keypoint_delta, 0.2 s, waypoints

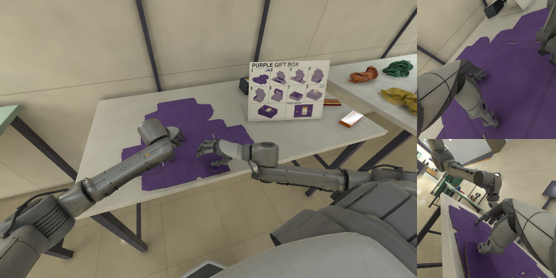R -5 537 405, -66 74 15, -72 -67 16, 60, tips 13 15 134, 25 91 135, 6 91 135, -11 92 131. L -145 573 500, -1 100 3, -22 3 -97, 104, tips 9 11 132, 25 -112 135, 7 -113 135, -11 -113 131. Base. Head -27 46. Camera 1388, 0 72 70, 100 0 0

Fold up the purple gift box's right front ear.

R503496503503503497497497499t499496500i500500500m500500500r500500500 L500515502502499496501503496t501494501m501495501 B500500500 E501500
